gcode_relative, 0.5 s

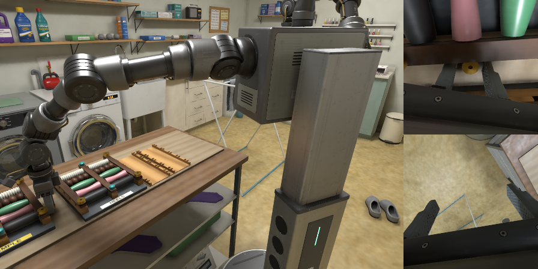R 339 -186 453, 0 0 -100, 0 100 0, 110. L 192 818 26, 0 0 -100, 99 17 0, 40. Base. Camera -610 589 582, 85 -34 -40, -36 -93 1

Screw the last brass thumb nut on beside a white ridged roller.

T2 G91 G1 X0.3 Y-0.5 Z-0.4 A-0.3 B-0.4 C0.0 S0.0
